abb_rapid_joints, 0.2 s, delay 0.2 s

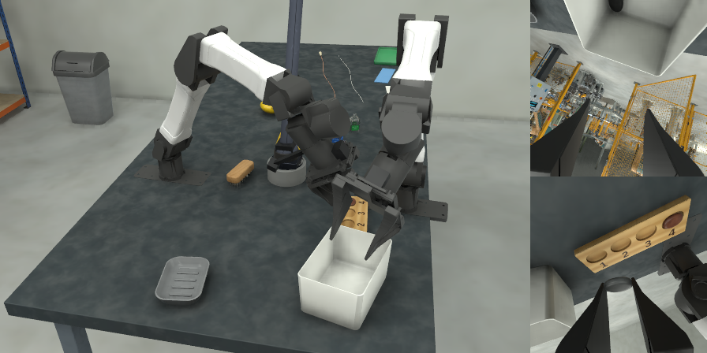R joints 66 31 74 47 69 -14, 205 159 946, -15 54 -83, -98 3 20, 30. L joints 1 -7 114 25 69 -2, 440 233 1013, 69 -37 -63, 30 93 -22, 63. Camera 1136 325 1561, -81 -28 -51, -30 95 -4
T_ROB_R: MoveAbsJ [66.3,30.8,74.5,47.2,69.0,-13.6], vmax, fine, tool0;
T_ROB_R: g_MoveTo 30.2;
T_ROB_L: MoveAbsJ [1.1,-7.4,114.4,25.1,69.2,-1.6], vmax, fine, tool0;
T_ROB_L: g_MoveTo 63.1;

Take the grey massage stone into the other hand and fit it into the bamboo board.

T_ROB_R: MoveAbsJ [73.3,43.1,58.3,55.9,79.0,-18.8], vmax, fine, tool0;
T_ROB_R: g_MoveTo 26.2;
T_ROB_L: MoveAbsJ [-2.7,-4.7,105.3,44.6,76.3,-1.0], vmax, fine, tool0;
T_ROB_L: g_MoveTo 67.1;
